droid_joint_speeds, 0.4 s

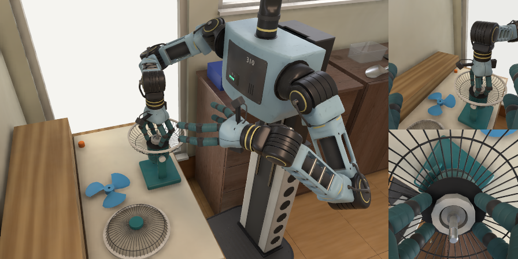R joints 53 41 -65 122 67 -104 134, 372 -117 189, 0 0 -100, 48 -88 0, 43, tips 19 -30 131, 19 30 131, -19 30 131, -19 -29 131. L joints -13 36 30 143 -70 68 -128, 361 158 425, 39 -91 -15, -92 -39 -4, 112, tips 19 66 131, 19 -66 131, -19 -66 131, -19 66 131. Torso joints 765. Base. Camera 692 728 883, -39 -71 -59, -88 47 2

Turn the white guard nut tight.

[0.18, 0.05, -0.18, -0.01, 0.11, 0.13, -2.16, 0.61, 0.000, 0.000, 0.000, 0.000, 0.000, 0.000, 0.000, 0.000, 0.000, 0.000, 0.000, 0.000, 0.00, 0.00, 0.00, 0.00, 0.00, 0.00, 0.00, 0.00, 0.000, 0.000, 0.000, 0.000, 0.000, 0.000, 0.000, 0.000, 0.000, 0.000, 0.000, 0.000, 0.000, 0.000, 0.000, 0.000]
